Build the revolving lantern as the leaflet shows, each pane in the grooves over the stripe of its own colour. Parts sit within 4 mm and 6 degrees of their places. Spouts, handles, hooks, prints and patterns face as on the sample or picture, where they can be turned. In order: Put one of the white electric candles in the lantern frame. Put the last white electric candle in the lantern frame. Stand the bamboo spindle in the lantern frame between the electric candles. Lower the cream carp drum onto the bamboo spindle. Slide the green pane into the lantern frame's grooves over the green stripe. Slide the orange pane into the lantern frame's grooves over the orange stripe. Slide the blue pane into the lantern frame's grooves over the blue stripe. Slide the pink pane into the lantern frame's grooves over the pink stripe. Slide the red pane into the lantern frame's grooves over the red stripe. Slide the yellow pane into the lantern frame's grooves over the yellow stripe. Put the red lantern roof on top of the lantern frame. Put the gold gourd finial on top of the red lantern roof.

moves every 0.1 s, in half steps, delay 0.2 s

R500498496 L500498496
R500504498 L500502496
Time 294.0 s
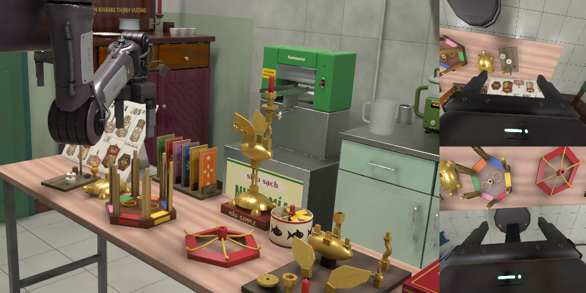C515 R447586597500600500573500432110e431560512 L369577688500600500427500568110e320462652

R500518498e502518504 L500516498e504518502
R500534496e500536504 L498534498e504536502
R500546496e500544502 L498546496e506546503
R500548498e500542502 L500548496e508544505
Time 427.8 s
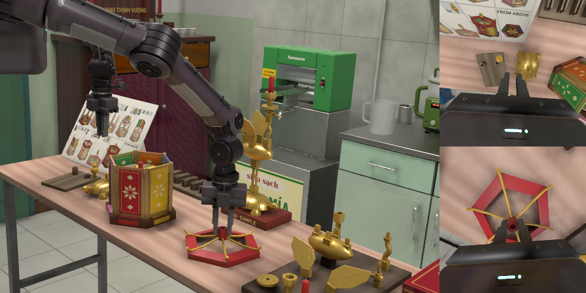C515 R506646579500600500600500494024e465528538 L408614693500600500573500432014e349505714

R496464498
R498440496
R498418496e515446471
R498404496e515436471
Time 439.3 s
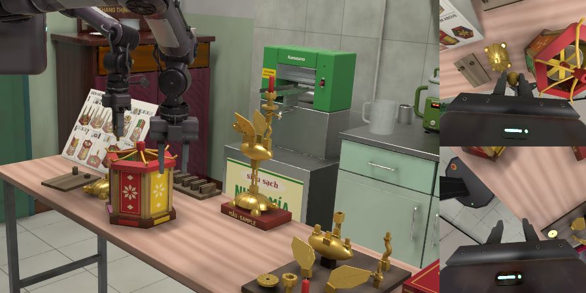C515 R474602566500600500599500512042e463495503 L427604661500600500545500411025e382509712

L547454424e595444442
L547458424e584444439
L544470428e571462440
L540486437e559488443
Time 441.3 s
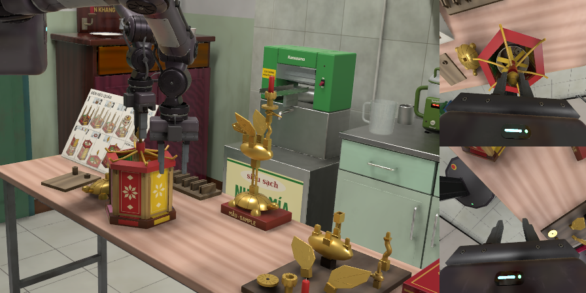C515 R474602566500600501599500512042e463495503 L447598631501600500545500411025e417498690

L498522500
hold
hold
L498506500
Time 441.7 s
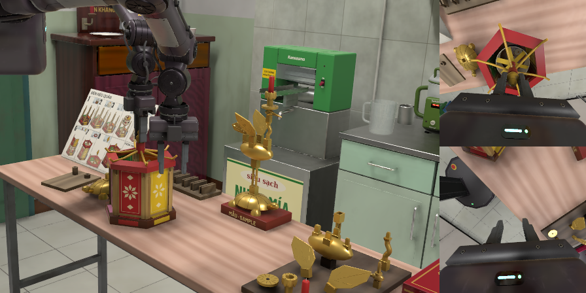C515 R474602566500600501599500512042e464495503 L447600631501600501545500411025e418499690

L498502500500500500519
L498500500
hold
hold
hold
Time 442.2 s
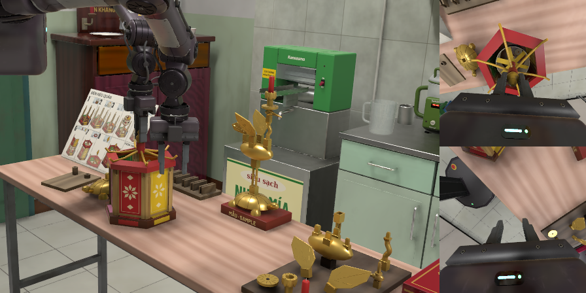C515 R474602566500600501599500512042e463495503 L447600631500600501545500411025e418499690

hold
L496498500
hold
hold
hold
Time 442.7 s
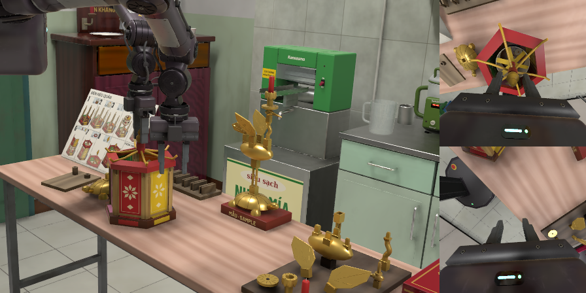C515 R474602566500600501599500512042e463495503 L447600631501600501545500411044e418500690

hold
L498500502
L498500504
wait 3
R498498500500500500538 L498484500500500500536
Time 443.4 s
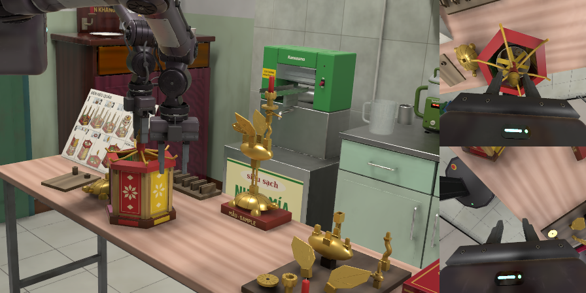C515 R474602566500600501599500512042e463495503 L447601631501600501545500411044e417500690

L498466500
L496442498
L493424493e494444497
L479430468e508436479
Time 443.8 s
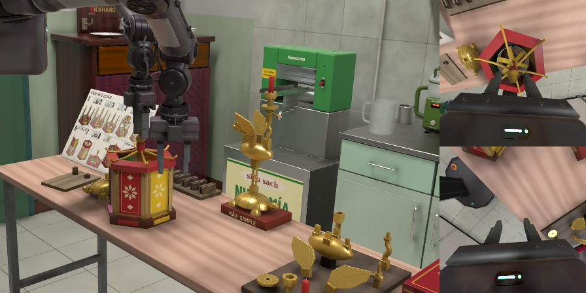C515 R474602566500600501599500512061e463495503 L447594631501600500545500411062e416496691

L465448441e522442460
L458468428500500502500e531458446
L460484428e533478449
L469492443
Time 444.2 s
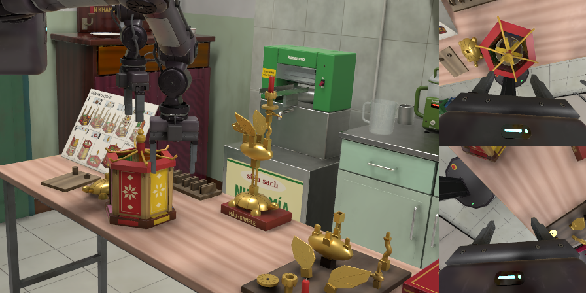C515 R474602566500600500599500512080e463495503 L442582622501600501545500411080e418485687

R498500502 L477496464
L487498485
L494498497
hold
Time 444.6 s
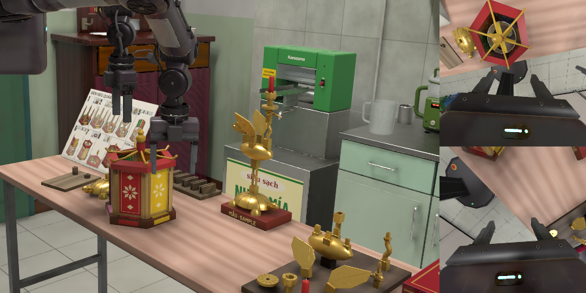C515 R475602566500600501599500512080e464495503 L436581611500600501546501411080e424483677

hold
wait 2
R498498502
R498498504
hold
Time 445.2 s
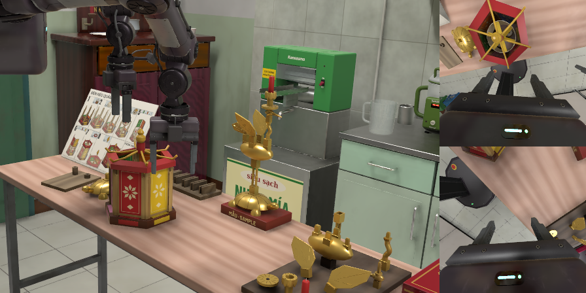C515 R474602566500600501599500512080e464495503 L436581611500600500545500411080e424483677

hold
hold
hold
hold
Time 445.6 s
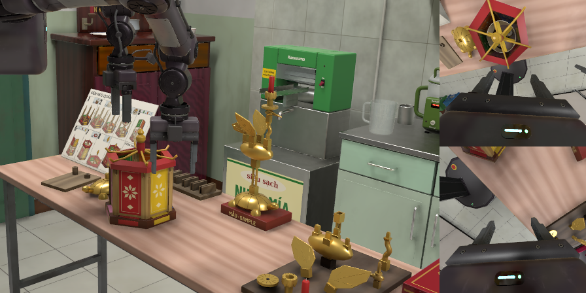C515 R474602566500600501599500512080e464495503 L436581611500600500545500411080e424483677

hold
hold
hold
hold
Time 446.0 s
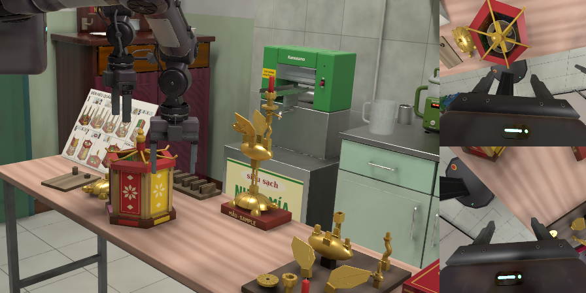C515 R474602566500600501599500512080e464495503 L436581611500600500545500411080e424483677

hold
hold
hold
hold
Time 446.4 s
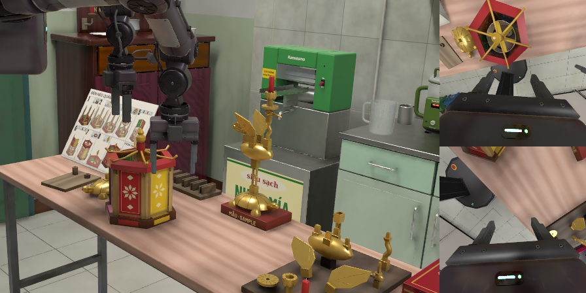C515 R474602566500600501599500512080e464495503 L436581611500600500545500411080e424483677

done
